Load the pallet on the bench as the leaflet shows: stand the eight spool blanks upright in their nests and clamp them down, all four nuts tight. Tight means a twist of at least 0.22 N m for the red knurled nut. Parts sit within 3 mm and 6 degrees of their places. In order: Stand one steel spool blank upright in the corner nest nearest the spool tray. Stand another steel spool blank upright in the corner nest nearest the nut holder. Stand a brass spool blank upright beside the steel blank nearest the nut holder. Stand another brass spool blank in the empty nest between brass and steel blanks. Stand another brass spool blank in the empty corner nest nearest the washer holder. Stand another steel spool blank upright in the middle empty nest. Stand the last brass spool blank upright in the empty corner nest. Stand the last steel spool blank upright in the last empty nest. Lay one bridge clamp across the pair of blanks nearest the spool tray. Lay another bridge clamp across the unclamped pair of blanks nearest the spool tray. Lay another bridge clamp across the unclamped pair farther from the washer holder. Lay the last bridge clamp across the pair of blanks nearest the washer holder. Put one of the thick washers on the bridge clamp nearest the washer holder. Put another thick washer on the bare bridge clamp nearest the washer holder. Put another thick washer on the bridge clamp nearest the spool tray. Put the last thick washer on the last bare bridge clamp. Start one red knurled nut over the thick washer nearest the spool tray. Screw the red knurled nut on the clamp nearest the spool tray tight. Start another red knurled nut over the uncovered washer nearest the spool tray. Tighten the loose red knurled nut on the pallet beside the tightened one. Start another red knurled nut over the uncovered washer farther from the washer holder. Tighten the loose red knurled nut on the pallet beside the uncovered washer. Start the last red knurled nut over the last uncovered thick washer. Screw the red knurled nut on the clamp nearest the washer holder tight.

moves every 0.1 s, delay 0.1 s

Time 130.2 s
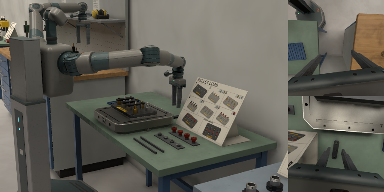C514 R549663823497600499459500591047e506574754 L384583994500600500437500578128e307522957

R504511502
hold
hold
hold
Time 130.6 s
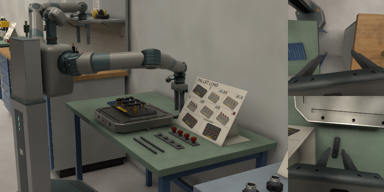C514 R552669825500600500459500591047e507577756 L384583994500600500437500578128e307522957

hold
R499507499500501500500
R499513499e502505506
R499517499e502505507
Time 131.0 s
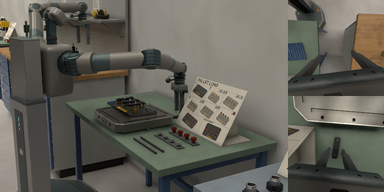C514 R552670825500600500460500591047e507578756 L384583994500600500437500578128e307522957

R499517500
R499516500
R499514500
R499510499
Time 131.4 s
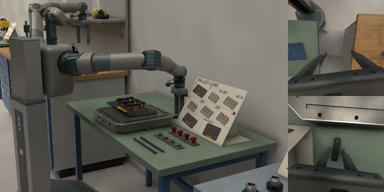C514 R552676825500600500460500592047e508579757 L384583994500600500437500578128e307523957

hold
hold
hold
R499499500500500500460
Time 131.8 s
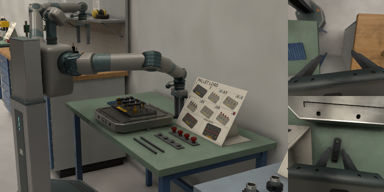C514 R552678824500600500460500592047e508580758 L384583994500600500437500578128e307523957

R499499500500500500460
R499499500500500500471
hold
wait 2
R499486499
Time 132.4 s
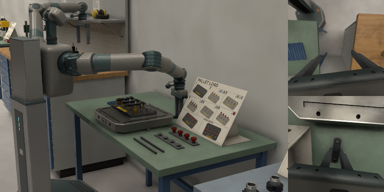C514 R552678825500600500460500592030e508580758 L384583994500600500437500578128e307523957

R498473498
R493456494
R486446488500499500500
R476443480e488478468
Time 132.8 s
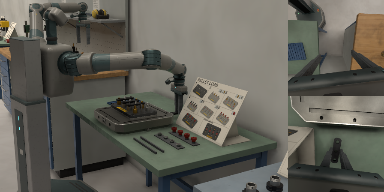C514 R551670824500600500460500592030e507578756 L384583994500600500437500578128e307523957

R468445473500498500500e484479460
R462450467
R457456463500498501500
R454462460500498501500
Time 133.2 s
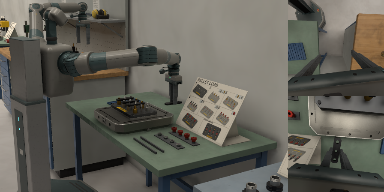C514 R541653816501600500458500591030e502572743 L384583994500600500437500578128e307523957

R451466459500498501500
R449470457499498501500
R448474456499498501500
R447478455499498501500
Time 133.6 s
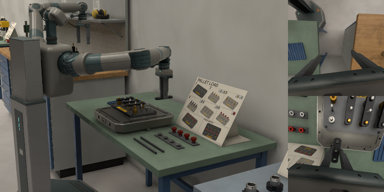C514 R526642803501600501456500590030e493573726 L384583994500600500437500578128e307523957

R447481454500498501500
R446485454500498501500
R446491454500498501500
R449505457499498501500
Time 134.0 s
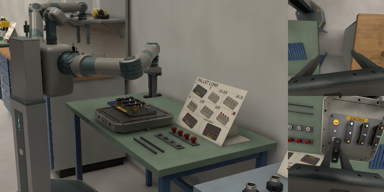C514 R509636789501600501454499589030e483582710 L384583994500600500437500578128e307523957

R456516463
R469518475e477527481
R483513486
hold
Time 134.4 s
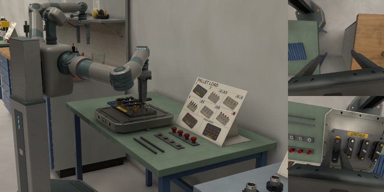C514 R496641778500600501453500588030e472593700 L384583994500600500437500578128e308523957

hold
hold
hold
R498500500500499500500
R497501500
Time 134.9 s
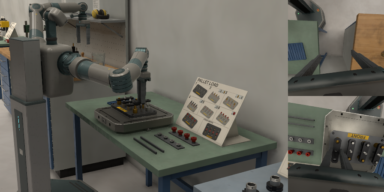C514 R495642777500600500453500588030e471595699 L384583994500600500437500578128e308523957

R498503500
R498504500
R499506500
R498509500
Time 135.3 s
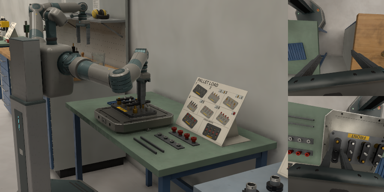C514 R494643778500600500452500588030e470595699 L384583994500600500437500578128e308523957

R499510499
R498511499
R498512499
R498512500
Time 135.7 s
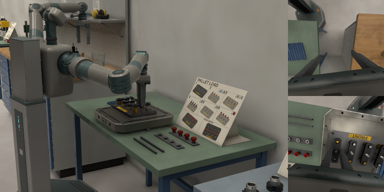C514 R495647778500600500452500588030e470596698 L384583994500600500437500578128e308523957

hold
hold
hold
hold
R498500499500500500510
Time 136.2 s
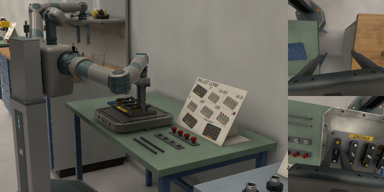C514 R495650778500600500452500588030e469596698 L384583994500600500437500578128e308523957

R498500499500500500509
hold
hold
R500499500
hold
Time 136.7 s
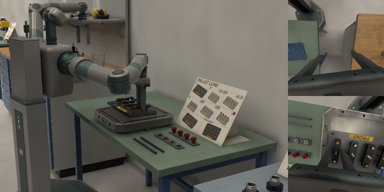C514 R494650778500600500452500588039e469596698 L384583994500600500437500578128e308523957

hold
hold
R500487497500501500500
R504475492500504500500
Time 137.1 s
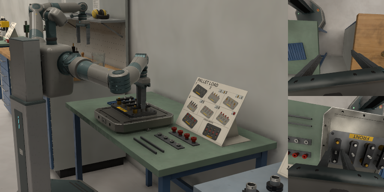C514 R494650778500600500452500588039e469596698 L384583994500600500437500578128e308523957

R513471478500508500500
R523475462500513500500e484516489
R532487449500516500500e477518485
R536498442500518500500e474512484
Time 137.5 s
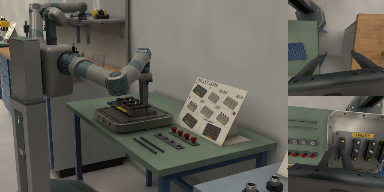C514 R499641770500600501461499592039e467598696 L384583994500600500437500578128e308523957

R537511440499518500500e472501481
R537520440499519500500e473495482
R534531444499519499500
R532540449499519499500
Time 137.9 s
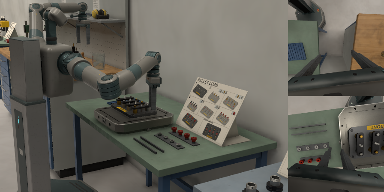C514 R511645751499600501480499598039e458601690 L384583994500600500437500578128e308523957

R524552460499518499500
R517558472499516499500
R509547484499511499500e494502497
R504529492e496502498
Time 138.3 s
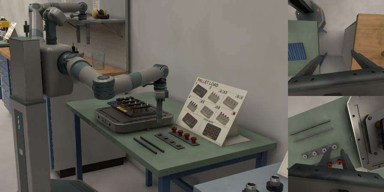C514 R518661739499600501500499600039e452600687 L384583994500600500437500578128e308523957

R501513497e499503500
hold
R499501500
hold
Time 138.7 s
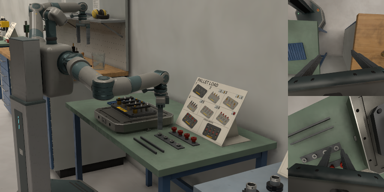C514 R519666738499600501503500600039e451601687 L384583994500600500437500578128e308522957

hold
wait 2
R498506500
R498512501
R498516501
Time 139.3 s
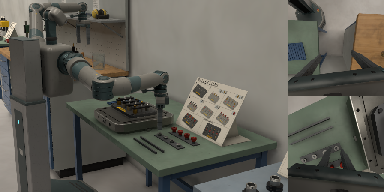C514 R519668738500600501503499600039e451601687 L384583994500600500437500578128e308522957

R499516501
R499515500
R499514500
R499510500
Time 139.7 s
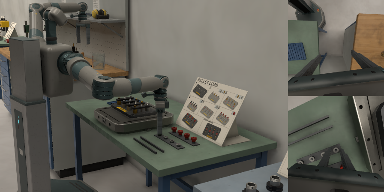C514 R519673738499600500503500600039e451601687 L384583994500600500437500578128e308522957

R499505500500500499500
hold
hold
hold
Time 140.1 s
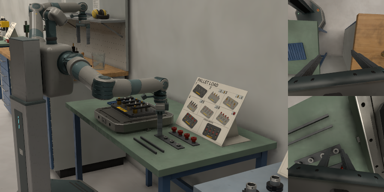C514 R519675738500600500503500600039e451601687 L384583994500600500437500578128e308522957

R499499500500500500461
hold
hold
hold
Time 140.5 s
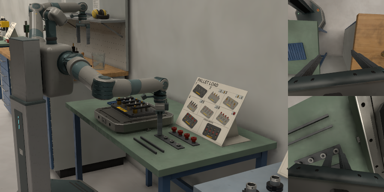C514 R519675738500600500503500600023e451601687 L384583994500600500437500578128e308522957

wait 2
R498486501
R497472504e500502500
R491458513e502501501
R484451523e507501504
R476449534
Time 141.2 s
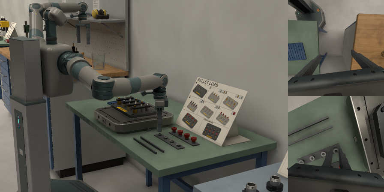C514 R518669740500600501503499600023e451601687 L384583994500600500437500578128e308523957

R472451541
R468454546
R466458549
R464461552
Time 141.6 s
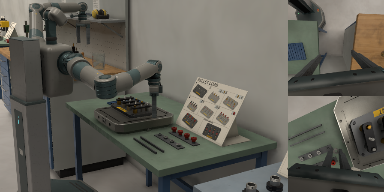C514 R511653752501600500503500600023e455599689 L384583994500600500437500578128e308522957

R463466553
R464478552
R467490548
R476499534
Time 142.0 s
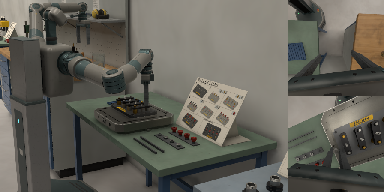C514 R500642769501600500503500600023e464594694 L384583994500600500437500578128e308522957

R486503519
hold
hold
hold
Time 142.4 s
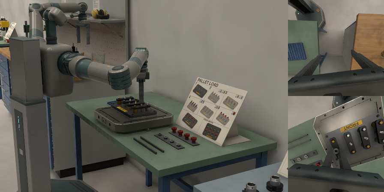C514 R495642777500600500503500600023e470591698 L384583994500600500437500578128e308523957

hold
R499500501
R499501502
R498504502
R499506501
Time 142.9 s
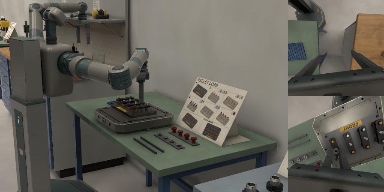C514 R495643778500600500503500600023e470591698 L384583994500600500437500578128e308523957

R499508500
R499508500
R499509500
R499509500
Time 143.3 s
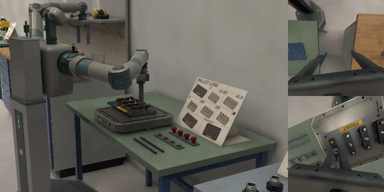C514 R494645778500600500503500600023e470591698 L384583994500600500437500578128e308523957

hold
hold
hold
hold
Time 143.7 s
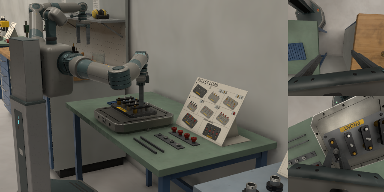C514 R495647778500600500503500600022e470591698 L384583994500600500437500578128e308523957

hold
R498499501500500500511
hold
hold
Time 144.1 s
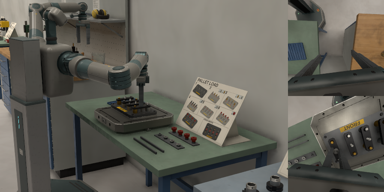C514 R495647778500600500503500600033e470591698 L384583994500600500437500578128e308523957

hold
hold
hold
R501488496
R505479490e496504499
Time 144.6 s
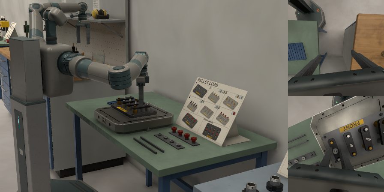C514 R494647778500600500503500600033e470591698 L384583994500600500437500578128e308523957

R514478475
R524485460500500500503
R531495447
R535503441e472517482
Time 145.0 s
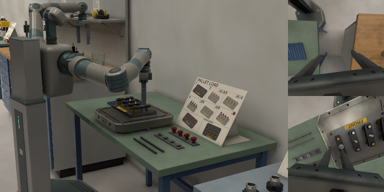C514 R499641770500600500503500600036e466594696 L384583994500600500437500578128e308523957

R536510439e472517483
R536515439500500499503e474511485
R536519439e478507488
R536523440499500499500e482504490
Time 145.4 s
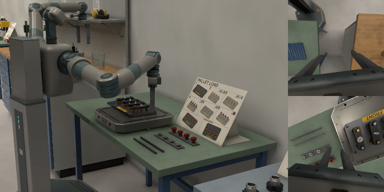C514 R511645751499600501503499600039e457599690 L384583994500600500437500578128e308522957

R535527442e485504492
R533533445e490503495
R528543453e492503496
R521549463e495504498
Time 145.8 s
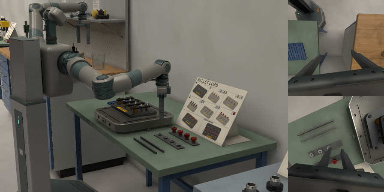C514 R522654733499600501503499600039e452600687 L384583994500600500437500578128e308522957

R513540476e498501499
R506525487e498500499
R502511495e500500500
hold
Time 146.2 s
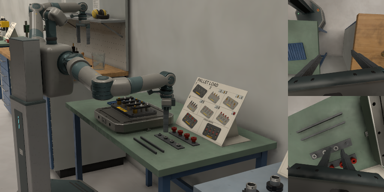C514 R526666725499600501503499600039e450601687 L384583994500600500437500578128e308523957

hold
hold
hold
R499506500
R499513501
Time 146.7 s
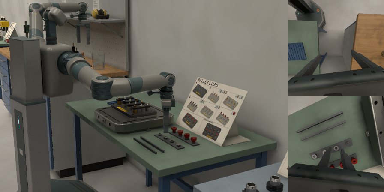C514 R526667725500600500503500600039e450601686 L384583994500600500437500578128e308522957

R499517500
R499516500
R499515500
R499513500
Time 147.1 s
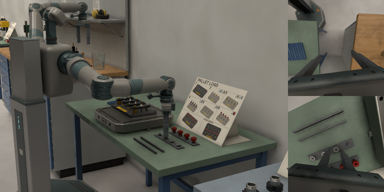C514 R526672725500600500503500600039e450601687 L384583994500600500437500578128e308522957

R499509500
hold
hold
hold
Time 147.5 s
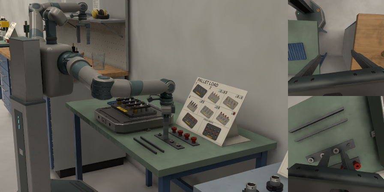C514 R526675725500600500503500600039e451600687 L384583994500600500437500578128e308522957

R499499500500500500461
hold
hold
hold
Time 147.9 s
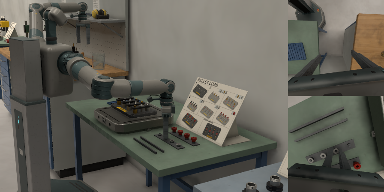C514 R526675725500600500503500600023e451600687 L384583994500600500437500578128e308522957

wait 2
R499486501
R497473504e500501500
R491460512e500501500
R485453523e502500501
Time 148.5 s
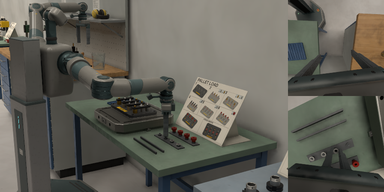C514 R526671726500600500503500600023e450600687 L384583994500600500437500578128e308522957

R478453534e504500502
R473456543
R469461548
R466465552
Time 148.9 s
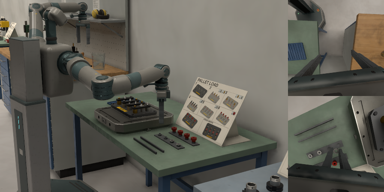C514 R520656737501600500503500600023e451601687 L384583994500600500437500578128e308522957

R465468554e519494510
R464471555
R464474556
R463477557
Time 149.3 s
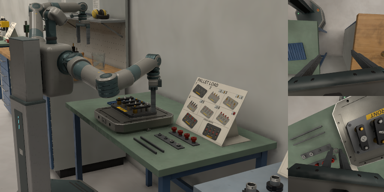C514 R509646754501600500503500600023e456598689 L384583994500600500437500578128e308522957

R462479558
R462481559
R461485560
R462490559
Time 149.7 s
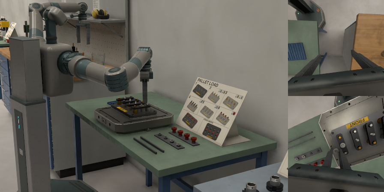C514 R498640773501600499503501600023e466593695 L384583994500600500437500578128e308522957

R464501556
R468511549
R477514534
R486511519
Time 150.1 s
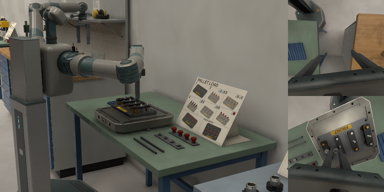C514 R488640790501600499503501600023e479586706 L384583994500600500437500578128e308522957

hold
hold
hold
hold
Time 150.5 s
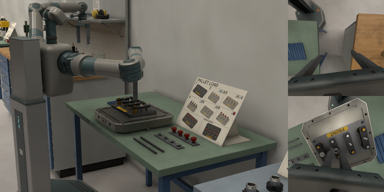C514 R486642793500600500503500600023e482585709 L384583994500600500437500578128e307522957

hold
R500502500
R500505500
R500508499
R500510499
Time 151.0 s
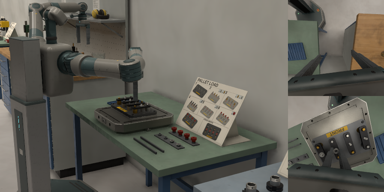C514 R486643794500600500503500600023e482585709 L384583994500600500437500578128e307522957

R500510499
R499510500
R499507500
hold
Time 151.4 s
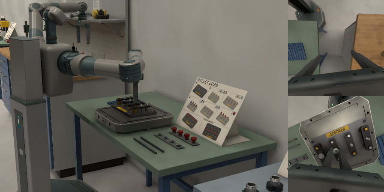C514 R486647793500600500503500600022e482586709 L384583994500600500437500578128e307522957

R499501500
hold
hold
R499499500500500500511
hold
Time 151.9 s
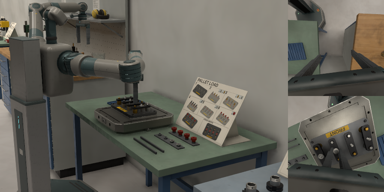C514 R486647793500600500503500600022e482586709 L384583994500600500437500578128e307522957

hold
hold
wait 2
R499492500
R499483500
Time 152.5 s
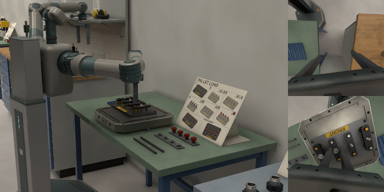C514 R486647794500600500503500600033e482586709 L384583994500600500437500578128e307522957

R499474500
R499470500
R499476499
hold
